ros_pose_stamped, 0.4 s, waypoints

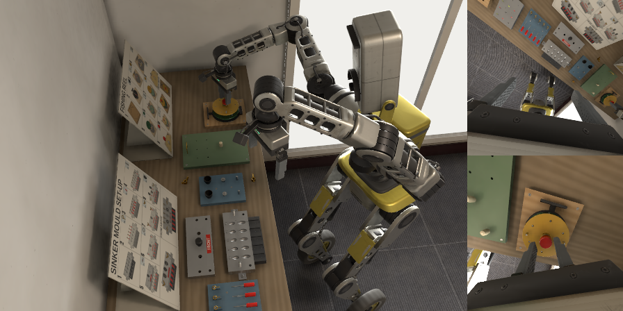R 228 -586 914, 0 0 -100, 6 -100 0, 34. L 446 40 1303, 0 0 -100, 0 -100 0, 110. Base. Camera 861 649 2166, -31 -58 -76, -86 50 -3
right_pose: {position: {x: 0.2277, y: -0.5857, z: 0.9135}, orientation: {x: -0.999, y: -0.032, z: 0.001, w: 0.001}}
right_gripper: {position: 0.0339}
left_pose: {position: {x: 0.4465, y: 0.0403, z: 1.3027}, orientation: {x: 1.000, y: 0.000, z: 0.001, w: 0.000}}
left_gripper: {position: 0.1100}
base: {forward: 0.0000, left: 0.0000, turn_left: 0.000}

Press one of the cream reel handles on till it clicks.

right_pose: {position: {x: 0.2409, y: -0.5169, z: 0.9308}, orientation: {x: -0.979, y: -0.205, z: 0.000, w: 0.000}}
left_pose: {position: {x: 0.4464, y: 0.0405, z: 1.3029}, orientation: {x: 1.000, y: 0.000, z: 0.001, w: 0.001}}
base: {forward: 0.0000, left: 0.0001, turn_left: 0.000}
